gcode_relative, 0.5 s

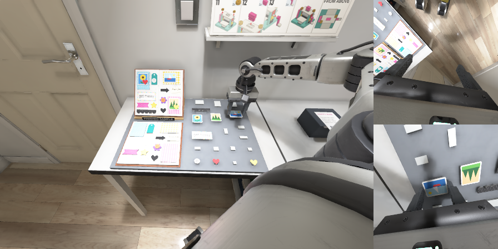R 384 -515 849, 0 0 -100, 60 80 0, 55. L 388 110 1228, 0 0 -100, 0 100 0, 110. Base. Head -35 46. Camera 106 -46 1283, 57 -40 -72, -57 -82 0

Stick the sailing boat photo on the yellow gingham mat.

T1 G91 G1 X26.7 Y106.0 Z2.6 A0.0 B0.0 C0.0 S49.4
